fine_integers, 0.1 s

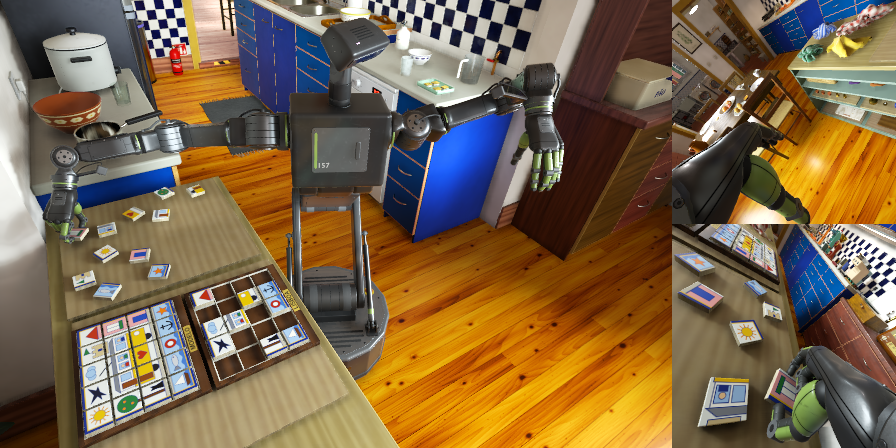R 167 -763 27, 1 1 -100, 100 -7 1, 26, tips 17 18 107, 17 75 108, 7 43 64, -9 41 57, -21 41 52. L 325 429 312, 0 0 -100, -100 0 0, 96, tips 15 12 123, 21 -106 124, 4 -106 125, -13 -107 122, -28 -104 102. Base. Camera 1125 -138 813, -77 10 -62, 10 99 4
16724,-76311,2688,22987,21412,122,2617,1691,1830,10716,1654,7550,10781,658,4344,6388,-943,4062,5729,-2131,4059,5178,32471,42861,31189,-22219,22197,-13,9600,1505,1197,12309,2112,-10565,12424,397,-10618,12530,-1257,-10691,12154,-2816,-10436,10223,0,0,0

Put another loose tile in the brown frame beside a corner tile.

18241,-73435,4782,22610,21811,144,1116,1760,3113,10363,1799,6325,10324,658,4444,6288,-1043,4163,5629,-2131,4159,5078,32470,42876,31182,-22233,22212,-21,9600,1504,1195,12310,2112,-10563,12425,397,-10617,12531,-1257,-10692,12153,-2816,-10435,10223,17,13,-1
